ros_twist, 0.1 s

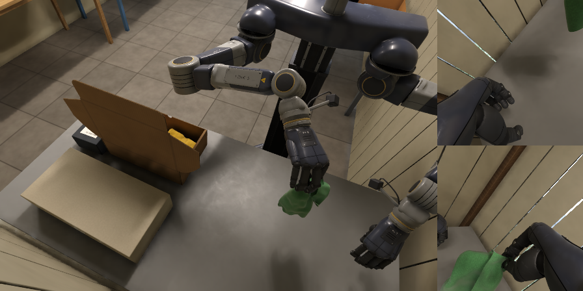R 530 84 1137, 35 24 -91, 74 52 42, 0, tips 14 40 124, 22 50 126, 7 52 127, -13 48 122, -27 49 110. L 521 312 906, -1 0 -100, -94 34 0, 40, tips 15 -19 124, 21 -74 125, 4 -74 125, -12 -75 122, -27 -77 109. Base. Camera 858 -24 1642, -55 -21 -81, -40 92 4

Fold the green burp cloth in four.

right_twist: {linear: {x: 0.000, y: 0.000, z: 0.000}, angular: {x: 0.00, y: 0.00, z: 0.00}}
right_gripper: {position: 0.000}
right_thumb: {thumb_x: 0.000, thumb_y: 0.000, thumb_z: 0.000}
right_index: {index_x: 0.000, index_y: 0.000, index_z: 0.000}
right_middle: {middle_x: 0.000, middle_y: 0.000, middle_z: 0.000}
right_ring: {ring_x: 0.000, ring_y: 0.000, ring_z: 0.000}
right_little: {little_x: 0.000, little_y: 0.000, little_z: 0.000}
left_twist: {linear: {x: 0.000, y: 0.000, z: 0.000}, angular: {x: 0.00, y: 0.00, z: 0.00}}
left_gripper: {position: 0.040}
left_thumb: {thumb_x: 0.000, thumb_y: 0.000, thumb_z: 0.000}
left_index: {index_x: 0.000, index_y: 0.000, index_z: 0.000}
left_middle: {middle_x: 0.000, middle_y: 0.000, middle_z: 0.000}
left_ring: {ring_x: 0.000, ring_y: 0.000, ring_z: 0.000}
left_little: {little_x: 0.000, little_y: 0.000, little_z: 0.000}
cmd_vel: {linear: {x: 0.000, y: 0.000}, angular: {z: 0.00}}
